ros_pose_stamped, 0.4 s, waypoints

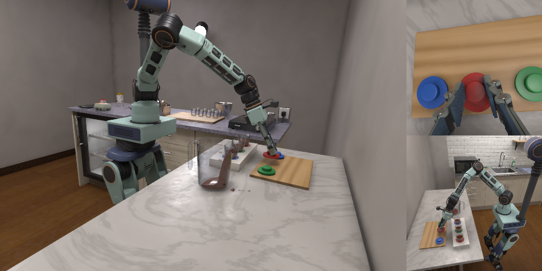R 622 75 76, 47 7 -88, 14 -99 0, 33. Base. Camera 761 -850 351, -43 87 -25, 89 45 4
pose: {position: {x: 0.6222, y: 0.0755, z: 0.0763}, orientation: {x: -0.967, y: -0.068, z: -0.244, w: 0.017}}
gripper: {position: 0.0325}
base: {forward: 0.0000, left: 0.0000, turn_left: 0.000}

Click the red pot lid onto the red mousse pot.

pose: {position: {x: 0.5138, y: 0.1612, z: 0.1330}, orientation: {x: -0.955, y: -0.166, z: -0.242, w: 0.042}}
gripper: {position: 0.0316}
base: {forward: 0.0000, left: 0.0001, turn_left: 0.000}
